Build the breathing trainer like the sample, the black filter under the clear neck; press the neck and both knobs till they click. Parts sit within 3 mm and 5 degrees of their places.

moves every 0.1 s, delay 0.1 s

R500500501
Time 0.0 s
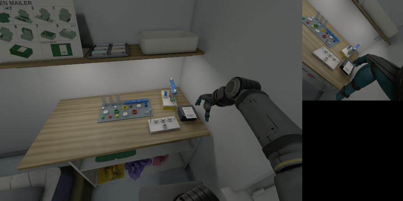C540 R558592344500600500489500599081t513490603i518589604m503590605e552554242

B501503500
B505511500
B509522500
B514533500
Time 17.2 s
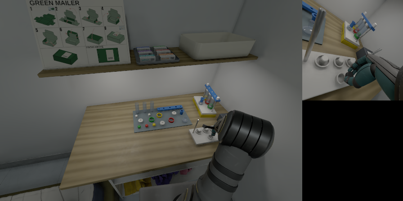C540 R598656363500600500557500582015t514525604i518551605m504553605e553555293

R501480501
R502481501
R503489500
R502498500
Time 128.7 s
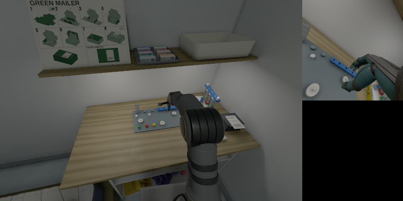C540 R523634402500599510504490599044t512511605i518567605m504568605e528558302

R430505526501486500500
R431505526502487500500
R431505526502487500500
R431505525502488500500
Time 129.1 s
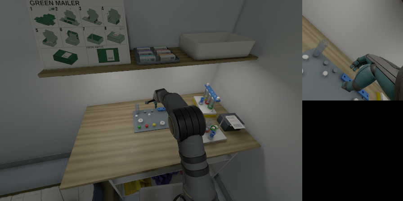C540 R504635410499599511490489599044t512511605i518567605m504568605e523563307

R433505525501489500500
R437505523501490501500
R449504519501492501500
R460503514501494501500
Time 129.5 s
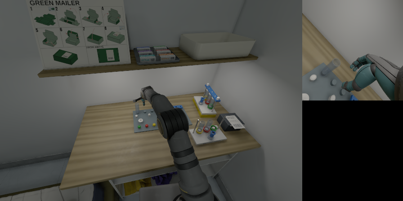C540 R482638420498599511477488597044t512511605i518567605m504568605e516575318

R477504509
R488506505
R496507502
R500506501
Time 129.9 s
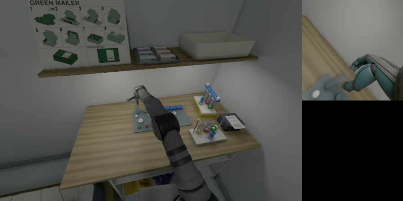C540 R471640424497599512472488595044t512511605i518567605m504568605e512584323

R501505500
hold
hold
R501500500
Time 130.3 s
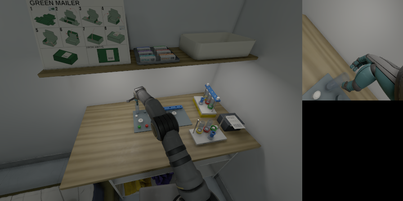C540 R471642424497599512472487595044t512511605i518567605m504568605e512585323

R501500500
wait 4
R501499500
hold
hold
R501501498
R501505497
R500513497
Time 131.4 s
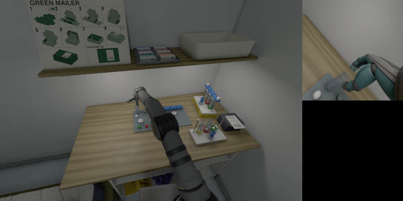C540 R471642424497599512472487595044t512511605i518567605m504568605e512584323

R501522498
R501528499
R501529500t500503500i500497500m499497500
R501524500t500505500i500495500m499495500
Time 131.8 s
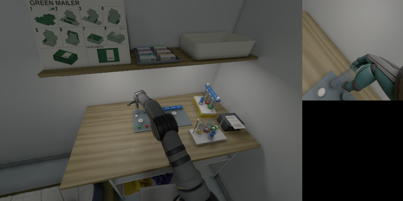C540 R471649423497599512472487595043t512511605i518567605m504568605e512586323

R501518500t500505500i500495500m500495500
R501510500t500505500i500495500m500495500
Rt500505500i500494500m500495500
R500502500t500505500i500494500m500495500
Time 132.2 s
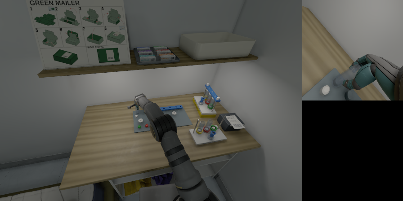C540 R471655423497599512473487595030t512518605i518560606m503560605e511588324

Rt500505500i500496500m500495500
Rt500500499i500500499m500495500
R501500500t501505499i500496499m500499499
Rt501511498i500493499m500498499
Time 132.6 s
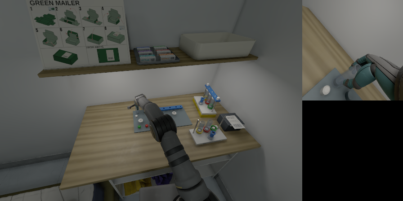C540 R471655423497599512473487595028t512518605i518559605m503557606e511589324

Rt501516497i499490498m500497499
R501494500t501516496i499489497m500496498
R501483500m500495498
R511475496500502500500
R529472491500504500500
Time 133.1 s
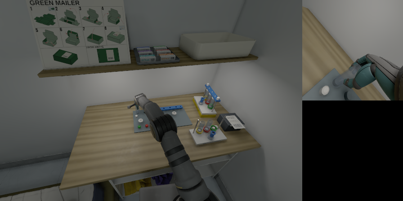C540 R471651423497599512473488595025t512520605i517558605m503557605e511587323

R548474485500506500500
R561478481500508500500
R567480479500509500500
R569481478499510500500
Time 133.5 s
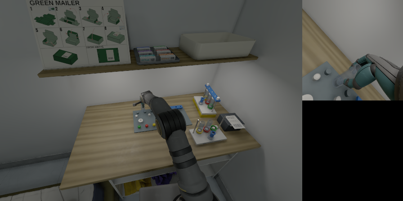C540 R485645419497599513479487597025t512520605i517558605m503557605e516576319

R570481478499510500500
R569481478499510500500
R569481479500511500500
R569481479500511500500
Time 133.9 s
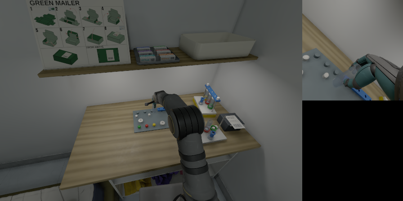C540 R510638411499599513491487599025t512520605i517558605m503557605e527562309

R569481479500512500500
R569481478499512500500
R569481478499512500500
R569481478499512500500
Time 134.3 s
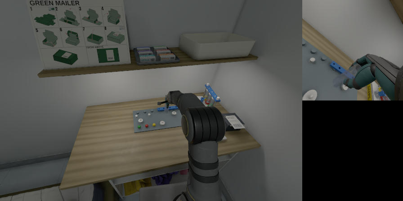C540 R532631402500599513505487599025t512520605i517558605m503557605e534555299

R569481479500512499500
R569481479500512499500
R569481479500512500500
R569481479500512500500
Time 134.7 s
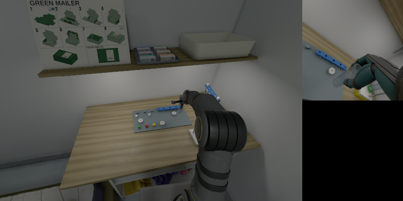C540 R554625395502599513518487598025t512520605i517558605m503557605e539552292

R569481479500512500500
R568482479499512500500
R568481479500511500500
R569482479500511500500
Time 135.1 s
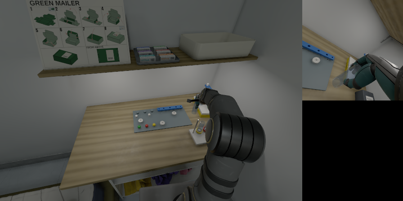C540 R576619388503599512530487594025t512520605i517558605m503557605e543551288

R569484479500510500500
R569488478500510500500
R564503480499510499500
R555524483500510499500
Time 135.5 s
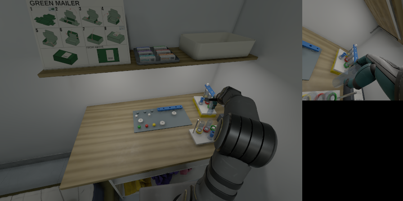C540 R595615382504599512540487591025t512520605i517558605m503557605e546551287

R540544488500508499500
R524557493500506500500
R511556497500504500500
R503548499
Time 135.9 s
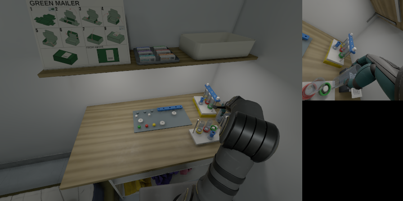C540 R608631379506599511548487587025t512520605i517558605m503557605e554555292

R500536500
R500524500
R500515500
R500509500
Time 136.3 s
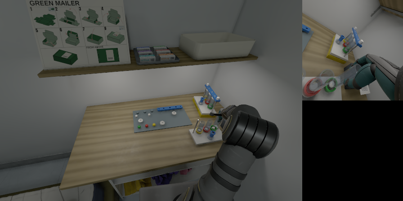C540 R608640379506599511548487587025t512520605i517558605m503557605e557557294

R500506501
Rt500515496m501496499
R500503500
R500501500
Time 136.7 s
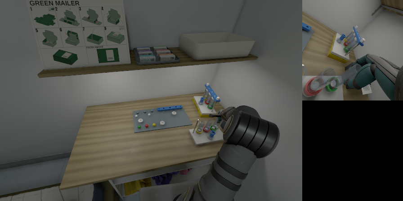C540 R608642379506599511548487587025t512520604i517558605m503557605e558557295

hold
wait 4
R499500501
hold
hold
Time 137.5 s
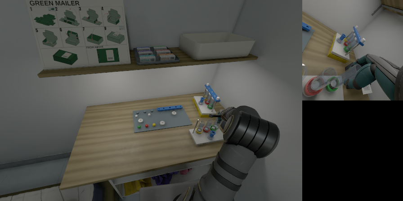C540 R608642379506599511548487587026t511520604i517557605m504557605e558558295

R500500500t503515497
hold
hold
R499503500
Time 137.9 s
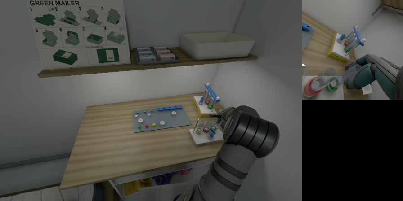C540 R608642379506599511548487587026t512519605i517557605m504557605e558558295

R499506500
R499509500
R499510501
R499511501
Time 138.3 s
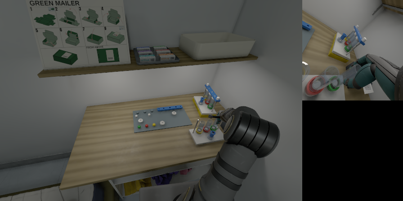C540 R608644379506599511548487587026t512519605i517557605m504557605e559558295

R499512500
R500514500
R500514500
R501512501
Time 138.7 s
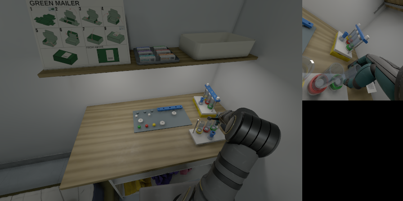C540 R608648379506599511548487587026t512519605i517557605m504557605e561559296

R501508501
R500505501
hold
hold
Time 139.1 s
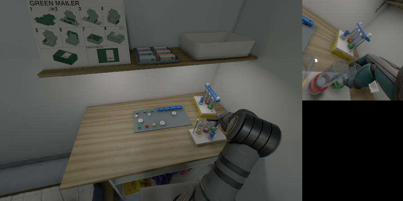C540 R608651379506599511548487587026t512519605i517557605m504557605e562561296

hold
Rt501508499i500495499m500498500
R500499500t500499500i500499500m500499500
Ri500501500m500501500
Rt500499500i500502500m500502500
Rt500499500i500502500m500503500
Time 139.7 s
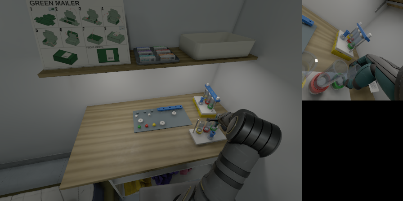C540 R608651379506599511548487587029t512517605i518559606m504559605e562561296

R500498501t500498500i500503500m500503500
R500490501t500493500i500507500m500508500
R500479501t500499500i500501500m500502500
R500462500i500501500m500501500
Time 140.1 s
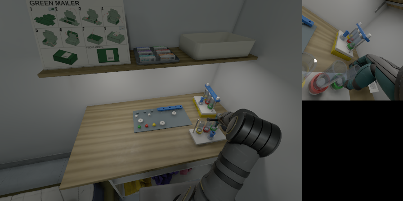C540 R608649379506599511548487587039t512513605i518564606m503564606e561560296

R497450500500499500500i500499500
R484447502499496500500
R467454504498492500500
R448471506498489500500
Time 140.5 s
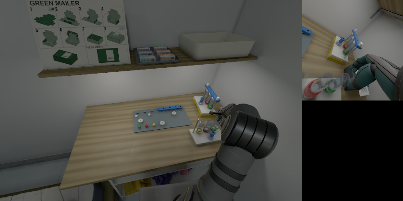C540 R604633379506599511545488588036t512516605i518563606m503563605e553555292

R435487507498488500500
R429499507498487501500
R426504508497486501500
R426505508497485501500
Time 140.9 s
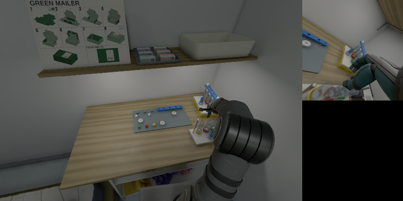C540 R586630381505599510534489593036t512516605i518563606m503563605e547552289

R425505509497484500500
R425505508497484500500
R425505509498484501500
R425505508497484501500
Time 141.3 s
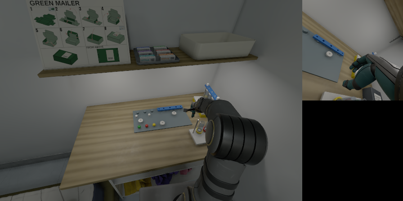C540 R559632384503600507516493598036t512516605i518563606m503563605e540550287

R425505509497484501500
R425505509497484500500
R425505509498484500500
R425506508498485501500
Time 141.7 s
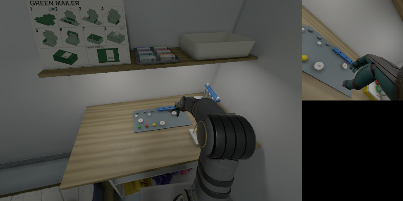C540 R538634386502600505500495600036t512516605i518563606m503563605e537551289

R427510508498485501500
R431520508498486501500
R439532507498487501500
R454546505498488501500
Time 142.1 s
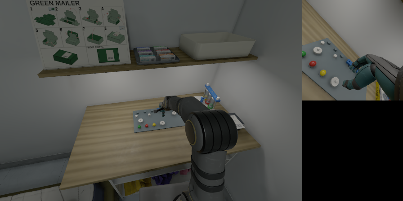C540 R515638388501600502484498599036t512516605i518563606m503563605e532553293

R470554503498489500500
R485551502
R494542501
R498529500
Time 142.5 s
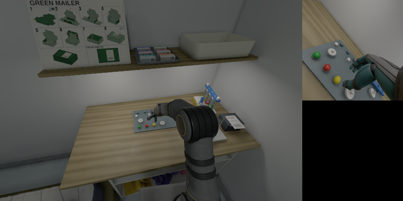C540 R504655389501600500473500596036t512516605i518563606m503563605e529560305

R500519500
R501512500
R501508500
R501505500
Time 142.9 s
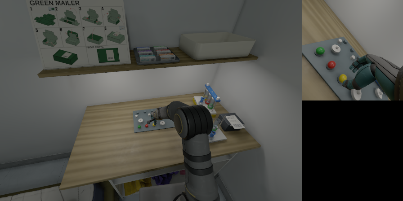C540 R504661392500600500473500596036t512516605i518563606m503563605e529563311

hold
R501502500
hold
hold
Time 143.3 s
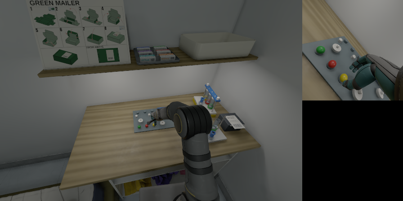C540 R504661389500600500473500596036t512516605i518563606m503563605e529562308

hold
R500502498500499501500
R500505497
R501509497
R501511499t500504500i500496500m500497500
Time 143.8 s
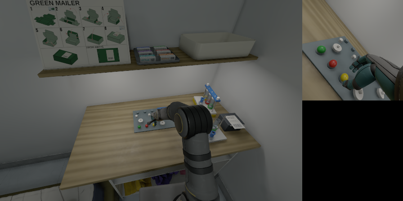C540 R504663392500600500472500596036t512516605i518563606m503563605e530563311

R501512500t500506500i500494500m500495500
R500511500t500506500i500494500m500495500
R500508500t500506500i500493500m500494500
Rt500506500i500493500m500494500
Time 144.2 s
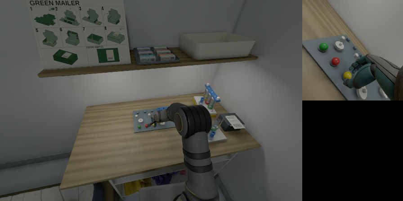C540 R504666389500600500472500596025t512521605i518557606m503559605e530565311

Rt500505500i500493500m500494500
Rt500501499i500498499m500494499
Rt501505498i500496498m500499499
Rt501510497i500494498m500499499
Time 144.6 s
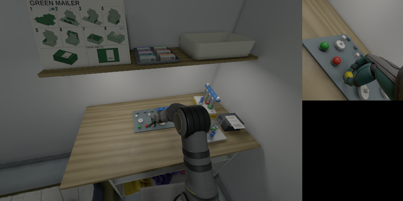C540 R504667391500600501472499596018t512523605i518553606m503554606e530565314

Rt501513497i499492498m500498499
Ri499492498m500497499
R501495500500501500500
R501485500500502500500m500496498
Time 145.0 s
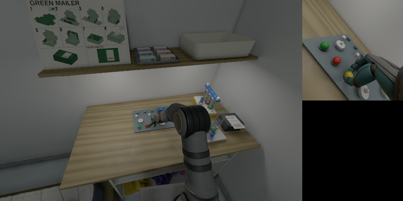C540 R504667388500600500472499596017t512525605i518553606m503554605e529565311

R506471500500504500500i500491497
R513457500500507500500
R527452500500510500500t501512497
R541454500500512500500
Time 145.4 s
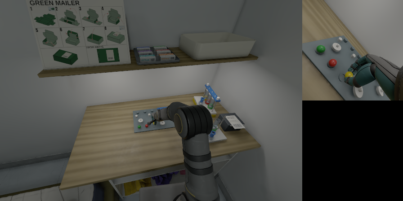C540 R505661391500600500475499597016t512525605i518552605m503554605e529562309

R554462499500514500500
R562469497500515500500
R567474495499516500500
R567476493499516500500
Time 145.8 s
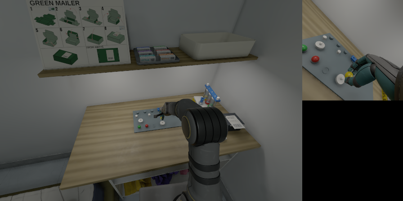C540 R520647391500600501489499599016t512525605i518552605m503554605e533556301

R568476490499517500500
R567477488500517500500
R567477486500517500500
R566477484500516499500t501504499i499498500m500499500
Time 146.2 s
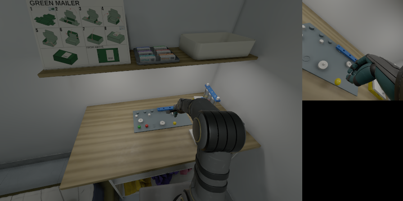C540 R542639385499600500508500600002t513534603i518546603m503551604e537552292

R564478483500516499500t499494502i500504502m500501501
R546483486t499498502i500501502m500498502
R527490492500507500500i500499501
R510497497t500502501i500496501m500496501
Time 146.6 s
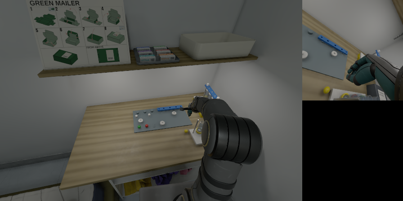C540 R562632381500600501525499597004t513532604i518547605m503551605e539550287

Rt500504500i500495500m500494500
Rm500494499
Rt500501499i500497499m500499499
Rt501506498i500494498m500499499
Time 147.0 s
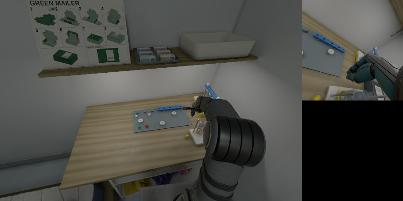C540 R564631380500600501528500596000t512535605i518544606m503545605e540550286

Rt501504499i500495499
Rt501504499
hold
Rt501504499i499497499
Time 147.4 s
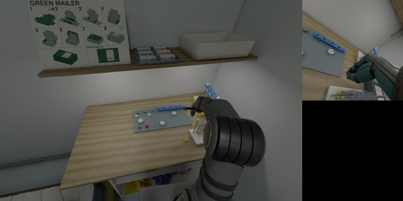C540 R564631380500600501527500596000t512535604i518542605m503544605e540550286

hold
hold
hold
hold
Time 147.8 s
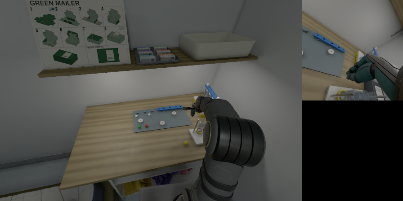C540 R564631380500600501527500596000t512535604i518542605m503544605e540550286

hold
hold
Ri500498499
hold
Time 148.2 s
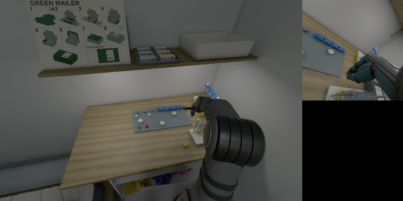C540 R564631380500600501527500596000t512535604i518542605m503544605e540550286

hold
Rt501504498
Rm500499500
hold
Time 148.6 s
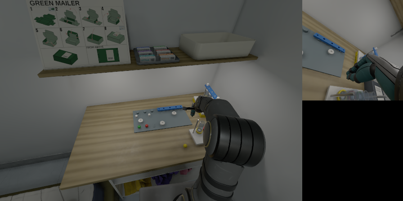C540 R564631380500600501527500596000t512535604i518541605m503544605e540550286

hold
R498507492499500501500t501502499i501502500m500502500
R494515483497500501500t500492501i501514503m500510502
R490526469494501502500t500482500i502520502m500516501
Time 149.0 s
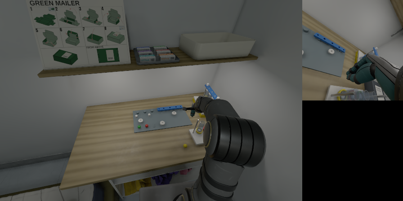C540 R564632379499600500527500596000t511534604i518541605m503544605e540550286

R486534460491501502500t501480500i500520500m500516500
R484541453489502503500i499516498m500513499
R482544450488502504500
R482545449487502504500t500498500i500504499
